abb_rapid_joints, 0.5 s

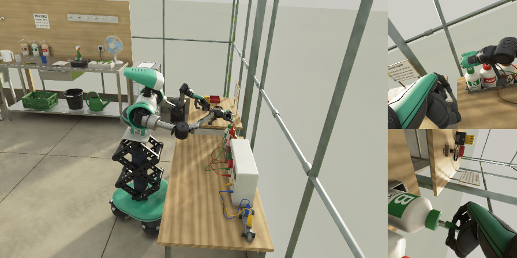R joints 85 16 -71 71 56 -34 -53, 722 66 211, 87 1 -50, 0 100 1, 2, tips 18 35 105, 18 58 107, 6 46 62, -10 44 55, -22 42 50. L joints 53 29 -22 137 27 -114 64, 469 133 273, 27 -25 -93, -93 -30 -20, 14, tips 18 -26 106, 17 -67 108, 7 -43 74, -10 -40 66, -22 -39 59. Torso joints 219. Base. Camera 430 -1877 1111, -1 89 -45, 100 3 5
T_ROB_R: MoveAbsJ [85.2,16.1,-71.3,70.9,56.4,-33.9,-53.0], vmax, fine, tool0;
T_ROB_R: g_MoveTo 2.2;
T_ROB_R: Set_thumb [17.7,34.6,105.3];
T_ROB_R: Set_index [18.4,57.8,107.4];
T_ROB_R: Set_middle [6.2,45.8,62.1];
T_ROB_R: Set_ring [-9.8,43.8,55.2];
T_ROB_R: Set_little [-22.2,42.2,49.9];
T_ROB_L: MoveAbsJ [52.6,29.2,-22.3,137.3,27.1,-114.5,63.6], vmax, fine, tool0;
T_ROB_L: g_MoveTo 13.9;
T_ROB_L: Set_thumb [17.5,-26.4,106.4];
T_ROB_L: Set_index [17.2,-67.2,107.6];
T_ROB_L: Set_middle [6.6,-43.5,74.0];
T_ROB_L: Set_ring [-9.9,-40.1,66.3];
T_ROB_L: Set_little [-21.6,-39.3,59.0];
Set_torso [219.0];
Set_base [0.0,0.0,0.0];

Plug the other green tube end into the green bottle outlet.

T_ROB_R: MoveAbsJ [86.9,11.9,-70.0,61.2,70.5,-40.1,-61.5], vmax, fine, tool0;
T_ROB_R: g_MoveTo 0.4;
T_ROB_R: Set_thumb [22.0,63.4,84.9];
T_ROB_R: Set_index [25.0,31.4,85.1];
T_ROB_R: Set_middle [6.2,44.8,62.1];
T_ROB_R: Set_ring [-10.0,43.7,54.4];
T_ROB_R: Set_little [-22.1,42.2,51.1];
T_ROB_L: MoveAbsJ [52.6,29.2,-22.3,136.8,27.1,-114.2,63.4], vmax, fine, tool0;
T_ROB_L: Set_thumb [17.5,-26.6,106.3];
T_ROB_L: Set_index [17.6,-67.3,108.1];
T_ROB_L: Set_middle [6.6,-43.5,73.9];
T_ROB_L: Set_ring [-9.9,-40.1,66.1];
T_ROB_L: Set_little [-21.4,-39.3,59.1];
Set_base [0.2,0.0,0.0];
